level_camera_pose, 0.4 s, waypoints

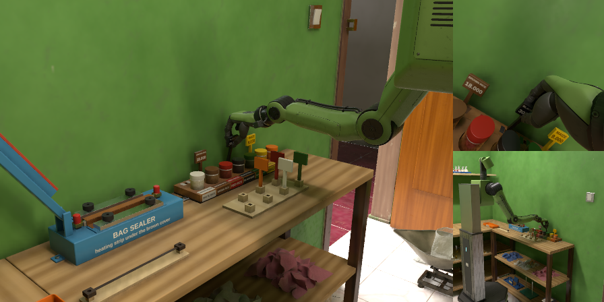R 23 399 1350, -30 90 32, -65 -44 62, 4, tips 15 36 125, 24 55 125, 6 56 125, -10 43 56. Base. Camera 1320, 0 30 95, 100 -1 0
R506600588470590532435456562004t500500500i500500500m500500500r500500500 B500500500

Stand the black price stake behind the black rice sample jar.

R505602588470590532435457562000t501513496i498493498m500497499
